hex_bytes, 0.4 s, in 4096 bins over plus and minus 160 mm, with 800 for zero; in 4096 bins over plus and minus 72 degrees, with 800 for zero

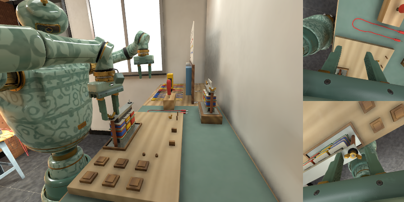R -158 184 482, -1 100 1, -53 0 -85, 44. L -45 110 885, 0 100 -1, 98 -1 -22, 48. Base. Camera 348, -2 29 96, 100 7 0

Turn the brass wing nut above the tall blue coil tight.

80180580280380342AE208008008008008008008FD800800800
